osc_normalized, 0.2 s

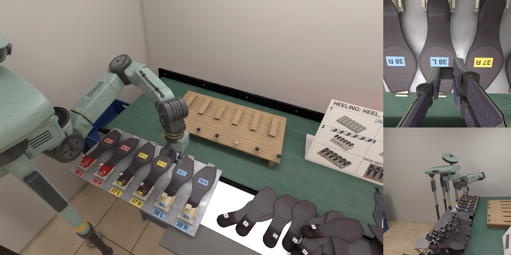R 453 -321 152, 1 -1 -100, -16 99 -1, 16. Base. Camera 91 -611 783, 60 38 -70, 56 -83 3

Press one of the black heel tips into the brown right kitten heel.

[-0.260, 0.122, 0.001, 0.000, 0.000, 0.000, 0.86, 0.000, 0.000, 0.000]
